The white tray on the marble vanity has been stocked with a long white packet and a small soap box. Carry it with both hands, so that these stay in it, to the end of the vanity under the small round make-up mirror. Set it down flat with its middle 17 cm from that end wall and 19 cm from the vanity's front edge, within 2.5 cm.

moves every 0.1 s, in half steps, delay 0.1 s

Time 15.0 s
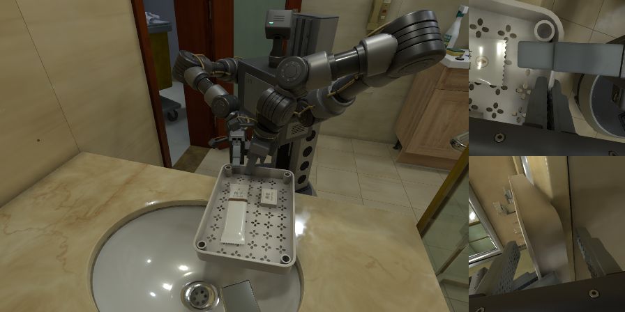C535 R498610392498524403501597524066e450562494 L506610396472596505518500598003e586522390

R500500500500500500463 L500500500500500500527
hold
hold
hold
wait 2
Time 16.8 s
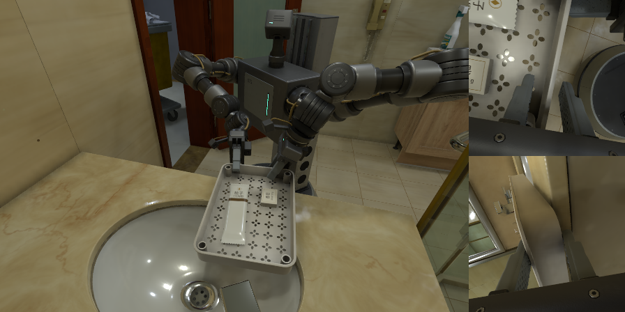C535 R498610392498524403501597524036e450562494 L522609392462592507518500598030e613538390

Le495470520
Le491440542
Le485432550
Le477432552
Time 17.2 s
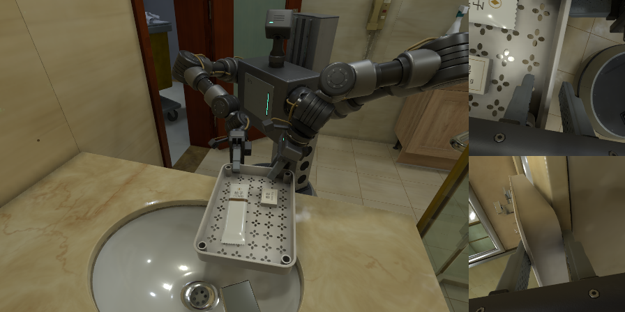C535 R498610392498524403501597524036e450562494 L522609392462592507518500598030e612532394

Le471436552
L500500500e465438552
Le458440551
Le463454539
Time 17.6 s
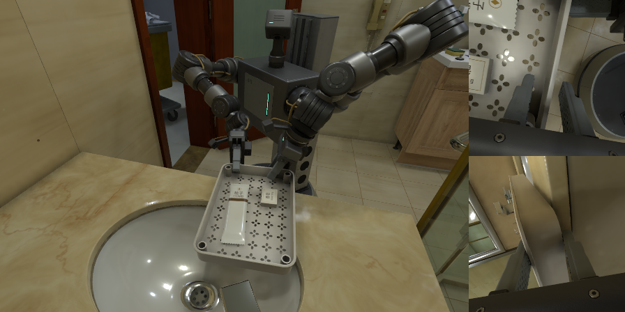C535 R498610392497524403501597524036e450562494 L522609392462592507518500598030e605518405

hold
hold
hold
hold
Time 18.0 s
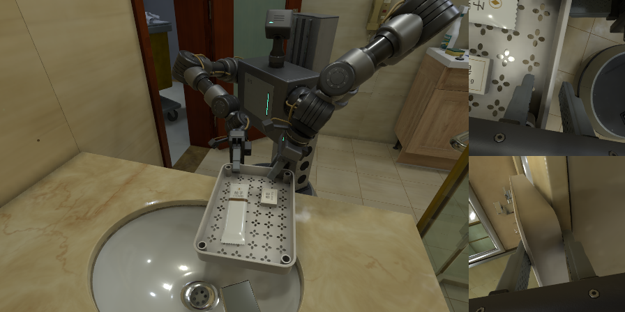C535 R498610392498524403501597524036e450562494 L522609392462592507518500598030e600512410

L500500500499500502500
L498500501502500514500e545534483
L498500501506500527500e584572468
L498500501507502533500e599594461
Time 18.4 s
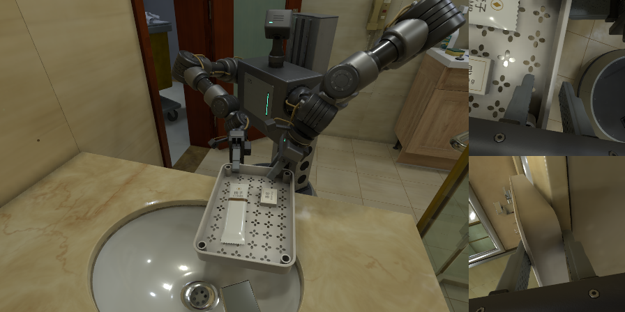C535 R498610392498524403501597524036e450562494 L522609393455589508518500598030e604515409

L496500501505500534500e593602467
L494498502505500534500
L494498502507500531500
L496500501504500520500
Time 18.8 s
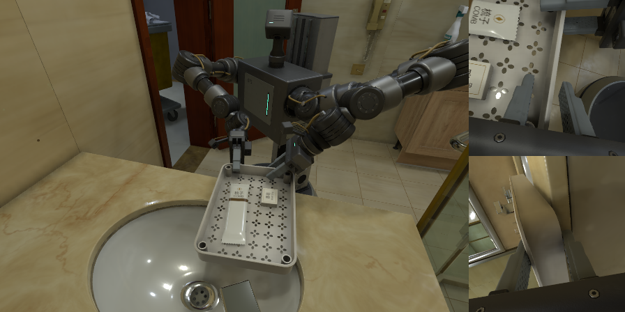C535 R498610392498524403501597524036e450562494 L521609392434574512519500598030e624535403

hold
hold
L501498502500500500470
hold
